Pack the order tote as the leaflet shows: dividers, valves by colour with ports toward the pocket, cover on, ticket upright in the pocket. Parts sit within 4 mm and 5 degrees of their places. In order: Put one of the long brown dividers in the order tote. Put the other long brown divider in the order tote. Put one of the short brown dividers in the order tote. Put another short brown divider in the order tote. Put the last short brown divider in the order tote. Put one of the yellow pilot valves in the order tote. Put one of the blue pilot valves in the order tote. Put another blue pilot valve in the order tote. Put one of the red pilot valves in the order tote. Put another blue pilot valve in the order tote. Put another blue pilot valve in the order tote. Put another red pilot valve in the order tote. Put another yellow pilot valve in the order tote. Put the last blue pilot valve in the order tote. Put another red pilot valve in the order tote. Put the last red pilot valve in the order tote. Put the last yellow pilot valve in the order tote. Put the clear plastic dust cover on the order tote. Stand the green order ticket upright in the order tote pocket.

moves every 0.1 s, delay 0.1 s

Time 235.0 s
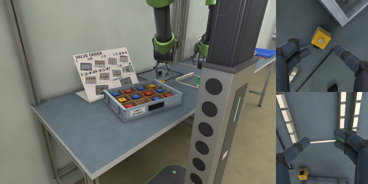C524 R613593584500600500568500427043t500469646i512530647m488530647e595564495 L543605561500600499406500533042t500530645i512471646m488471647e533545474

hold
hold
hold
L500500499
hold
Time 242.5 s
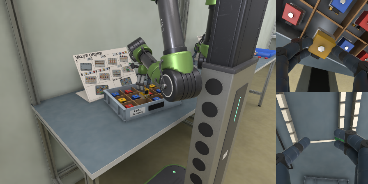C524 R613593584500600500568500427043t500469646i512530647m488530647e595564495 L509597474500600500555500584035t500526645i512476646m488471646e531553380

hold
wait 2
L500500501
hold
hold
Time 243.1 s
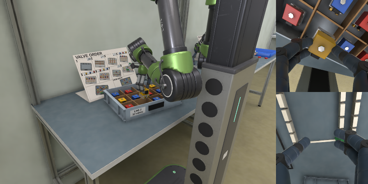C524 R613593584500600500568500427043t500469646i512530647m488530647e595564495 L509597474500600500555500583035t500526645i512476646m488471646e531553381

hold
hold
L501504498499500501500t500486496i500514495
L502509498499501502500
L502517498499501502500
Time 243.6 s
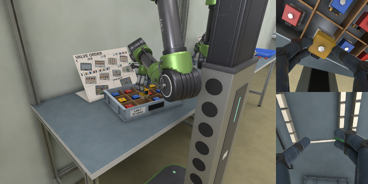C524 R613593584500600500568500427043t500469646i512530647m488530647e595564495 L509598474499600499555501583035t500526645i512476646m488471646e530553380

L501523499
L500526499500500501500
L500527499
L500527499
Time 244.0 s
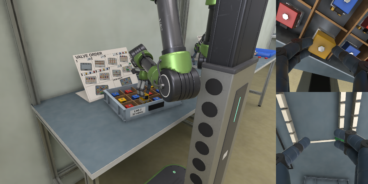C524 R613593584500600500568500427043t500469646i512530647m488530647e595564495 L509607474497600498556503583035t500526645i512476646m488471646e529553379

L500526499
L500522499
L500517499
L500511499
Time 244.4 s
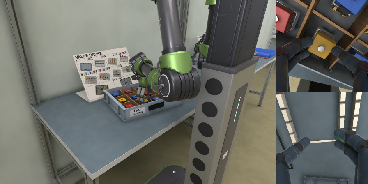C524 R613593584500600500568500427043t500469646i512530647m488530647e595564495 L509615474497600498556503583035t500526645i512476646m488471646e529553379

L500506500
hold
hold
L500500499
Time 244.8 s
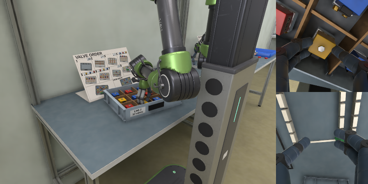C524 R613593584500600500568500427043t500469646i512530647m488530647e595564495 L509617474497600499556503583035t500526645i512476646m488471646e529553379

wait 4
R490501506t500505500i500495500m500494500 Lt500493498i500507498m500505499
R479503513 L500499499t500499500i500501500m500501500
R464506524t500505500i500495500 L500498500t500502500i500499500m500498500
R453508531t500503499m500498499 L500496500t500503500i500497500m500497500
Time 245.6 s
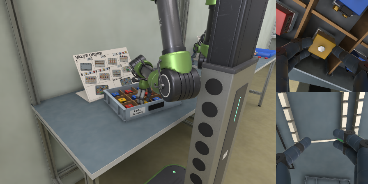C524 R609593586500600500568500427035t500473646i512526647m488526647e595564496 L509617474497600499556503583037t500527645i512475646m488471646e529553379

R446510536499500499500t500508498i500494499m500494499 L499485500500499500500
R443510537t500503499i500498499m500498499 L495474500500498500500
R442510537t500506499i500495499m500495499 L479465501500493500500t500501500i500497500
R442510537500501500500t500497501i500501500m500501500 L460464503500487500500t500502500i500497500m500502500
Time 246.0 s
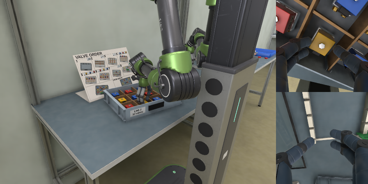C524 R591597599502600498569498427026t500479644i512522646m488522646e596563506 L508611474497600499554502584042t500529645i512473646m488468646e531553380

R443510538 L442472503501482500500i500497500
R443510538500501500500i500502501m500502501 L431482501501479500500
R443510538 L425489497500477500500
R443510537500500500500 L423491492500476500500
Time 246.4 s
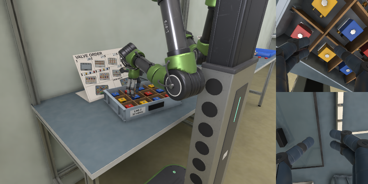C524 R571601612502600497568496427029t500476645i512523646m488522646e592561519 L489602476498600500536501593044t500531645i512470646m488470646e537557395

R445509535500500500500 L425492482500474500500t500501501m500500501
R449507532 L428492472500473501500
R459505526 L435493460500472501500
R470504519 L442492451500471501500
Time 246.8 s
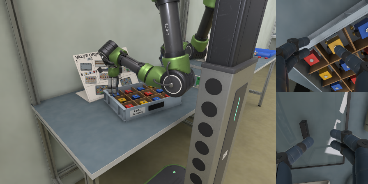C524 R553604625503600496568495427030t500476645i512523647m488523647e585556532 L463599470499600500506500600045t500532646i512470646m488470647e534561410

R484502511 L449492443500471500500
R493500504 L454492438500472500500
L458493434500473500500
L461493432499473500500
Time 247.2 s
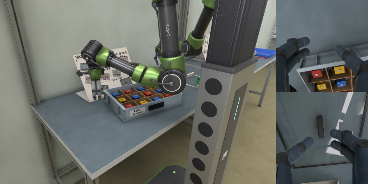C524 R547605629503600497568496427030t500476645i512523647m488523647e583554535 L445597451500600501472499596045t500532646i512470646m488470647e531562418

L464493431499474500500
L467493430499476500500
L473494431499479500500
L479495435499482500500
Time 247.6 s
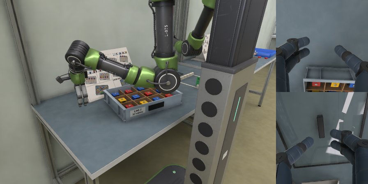C524 R547605629502600497568496427030t500476645i512523647m488523647e583554535 L432594428500600501445499583045t500532646i512470646m488470647e523563422

L485496446499486500500
L491497459499491500500
L495498475499495500500
hold
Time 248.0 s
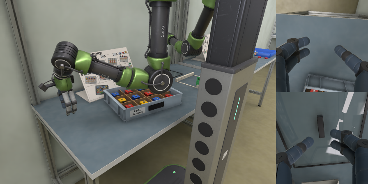C524 R547605629502600497568496427030t500476645i512523647m488523647e583554535 L427593410500600501433500574045t500532646i512470646m488470647e517564421

hold
hold
hold
R501505500
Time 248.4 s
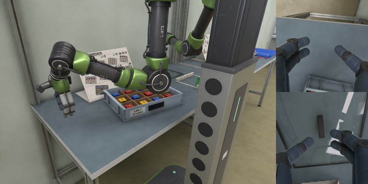C524 R547605629503600497568496427030t500476645i512523647m488523647e583554535 L427593409500600500432500573045t500532646i512470646m488470647e516564421

R501512500
R501523500
R501531500
R501537499
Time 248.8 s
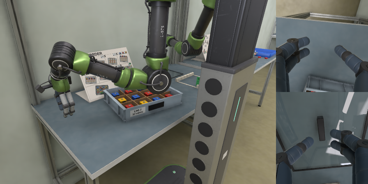C524 R547612629503600497568496427030t500476645i512523647m488523647e583554535 L427593409500600500432500573045t500532646i512470646m488470647e516564421

R501537499
R501529499
R501519499
L501500499
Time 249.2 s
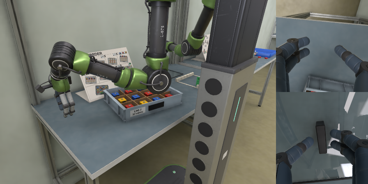C524 R547623629503600497568496427030t500476645i512523647m488523647e583554536 L427593409500600500432500573045t500532646i512470646m488470647e516564421

R501503499
hold
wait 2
Rt500504500i500495500m500495500
hold
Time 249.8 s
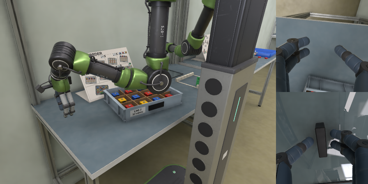C524 R547624629503600497568496427030t500476645i512523647m488523647e583554536 L427593409500600500432500573045t500532646i512470646m488470647e517564421

Rt500504500i500495500m500495500
Rt500504500i500494500m500495500
Rt500504500i500495500m500495500
Rt500504500i500494500m500495500
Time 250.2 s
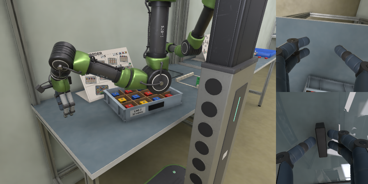C524 R547624629502600497568496427019t500481645i512517647m488517647e583554536 L427593409500600500432500573045t500532646i512470646m488470647e517564421

Rt500504500i500494500m500495500
Rt500505500i500497500m500495500
Rt500505498i500495498m500496498
Rt500515493i500488494m500488494
Rt500524487i500480490m500481490
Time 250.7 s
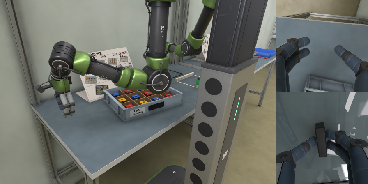C524 R547624629503600497568496427012t500484646i512513647m488513647e583554536 L427593409500600500432500573045t500532646i512470646m488470647e517564421

Rt500525486i500479489m500480490
R500493499t500525487i500479490m500480491
R500484499t500524487
R500470500
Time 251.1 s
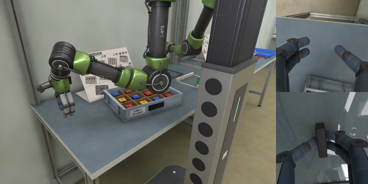C524 R547623629503600497568496427010t500486644i512512646m488513646e583554536 L427593409500600500432500573045t500532646i512470646m488470647e517564421

R500457499
R500452499
R500459499
R501472499
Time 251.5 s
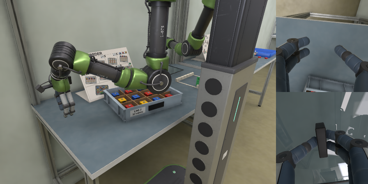C524 R547608629502600497568497427010t500486644i512512646m488513646e583554535 L427593409500600500432500573045t500532646i512470646m488470647e517564421

hold
hold
hold
hold
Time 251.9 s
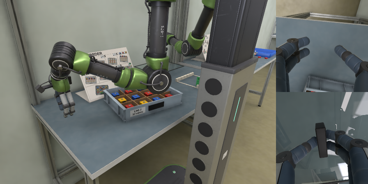C524 R547605629502600497568496427010t500486644i512512646m488513646e583554535 L427593409500600500432500573045t500532646i512470646m488470647e517564421

R500496499 L501498499
R500490499e499492502 L501492499e500493500
R500482499e499484502 L500484499e500485500
R500474499e499476501 L500476499e499477500
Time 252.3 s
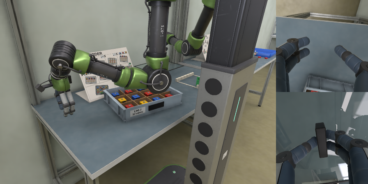C524 R547603629503600497568496427010t500486644i512512646m488513646e583552535 L427590409500600500432500573045t500532646i512470646m488470647e517562421

R501468499e499473502 L500470499e498474499
R501467499e499472502 L501469499e498473499
R501468499e499472502 L501469499e499473500
R500469499e499472501 L501471499e499473500
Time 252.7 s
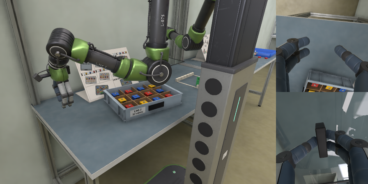C524 R547593629503600497568496427010t500486644i512512646m488513646e583543535 L427580409500600500432500573045t500532646i512470646m488470647e516553421

R500470499e499472501 L500472499e499473500
R500470499e499472501 L500473498e499473500
R501471499e499472501 L500473498e500473500
R501473499e499472501 L501475498e501473500
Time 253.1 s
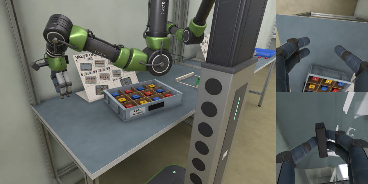C524 R547583629503600497568496427010t500486644i512512646m488513646e583534535 L427570409500600500432500573045t500532646i512470646m488470647e516543421

R501478499e499473501 L501480499e502473501
Rt500523488m500479490e499481501 L501488499e502482501
hold
hold
